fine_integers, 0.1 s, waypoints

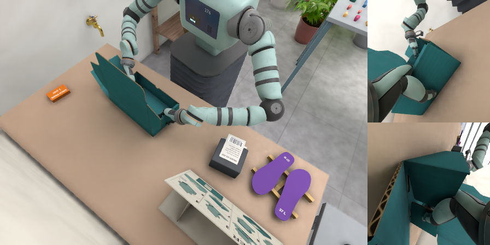R 488 -119 840, 81 -4 -58, 0 100 -6, 0, tips 8 29 104, 17 39 104, 6 39 103. L 453 149 824, 25 -16 -96, -4 98 -17, 5, tips 12 -31 104, 17 -48 104, 3 -50 104. Base. Camera 785 511 1645, -41 -32 -86, -69 72 6
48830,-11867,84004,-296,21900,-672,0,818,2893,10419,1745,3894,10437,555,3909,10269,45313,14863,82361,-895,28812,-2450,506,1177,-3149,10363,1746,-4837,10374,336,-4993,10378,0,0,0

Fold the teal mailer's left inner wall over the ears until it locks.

48936,-11907,83759,-344,21828,-747,0,1342,5997,8920,1524,2186,9466,434,3359,9922,45329,14651,82014,-835,28748,-2003,59,1674,-5990,8904,1682,-3382,9727,342,-4354,10137,-5,10,2
